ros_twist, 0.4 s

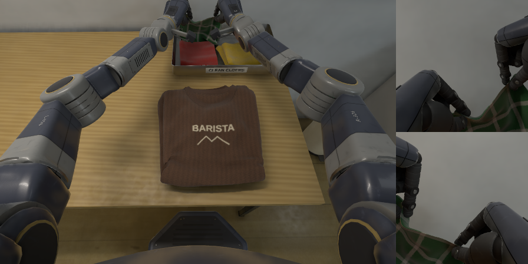R 853 -70 936, 68 29 -67, 66 16 74, 0, tips 14 38 125, 16 52 126, 6 45 63, -10 43 56, -22 41 51. L 838 32 938, 67 -32 -67, -65 18 -74, 0, tips 7 -40 124, 18 -49 125, 6 -45 63, -10 -43 56, -22 -42 50. Base. Head 0 60. Camera 102 0 1361, 49 0 -87, 0 -100 0

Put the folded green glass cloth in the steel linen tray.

right_twist: {linear: {x: -0.032, y: 0.006, z: -0.013}, angular: {x: 0.00, y: 0.06, z: 0.00}}
right_gripper: {position: 0.000}
right_thumb: {thumb_x: 0.000, thumb_y: 0.000, thumb_z: 0.000}
right_index: {index_x: 0.000, index_y: 0.000, index_z: 0.000}
right_middle: {middle_x: 0.000, middle_y: 0.000, middle_z: 0.000}
right_ring: {ring_x: 0.000, ring_y: 0.000, ring_z: 0.000}
right_little: {little_x: 0.000, little_y: 0.000, little_z: 0.000}
left_twist: {linear: {x: -0.032, y: 0.005, z: -0.014}, angular: {x: 0.00, y: 0.06, z: -0.01}}
left_gripper: {position: 0.000}
left_thumb: {thumb_x: 0.000, thumb_y: 0.000, thumb_z: 0.000}
left_index: {index_x: 0.000, index_y: 0.000, index_z: 0.000}
left_middle: {middle_x: 0.000, middle_y: 0.000, middle_z: 0.000}
left_ring: {ring_x: 0.000, ring_y: 0.000, ring_z: 0.000}
left_little: {little_x: 0.000, little_y: 0.000, little_z: 0.000}
cmd_vel: {linear: {x: 0.000, y: 0.000}, angular: {z: 0.000}}
head: {pan: 0.00, tilt: 0.00}
